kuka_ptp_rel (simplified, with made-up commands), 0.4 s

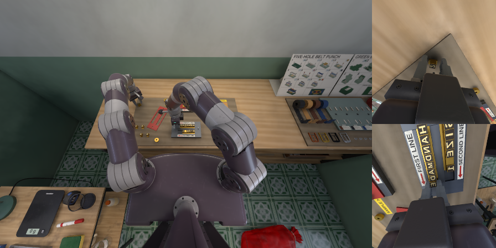R joints -37 40 34 76 -2 34 129, 394 57 51, -5 -7 -100, -100 0 5, 15. L joints 18 69 11 49 -2 47 24, 591 364 41, 5 4 -100, 65 -76 0, 34. Torso joints 737. Base. Head 0 62. Camera 8 2 794, 47 0 -88, 0 -100 0

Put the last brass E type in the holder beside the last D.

R: PTP_REL {A1 -0.67, A2 -1.14, A3 1.75, A4 1.51, A5 -3.03, A6 -3.90, A7 3.58}
R: GRIP(9.3)
L: PTP_REL {A1 -0.01, A2 0.80, A3 -0.08, A4 -0.53, A5 -0.04, A6 -0.19, A7 0.04}
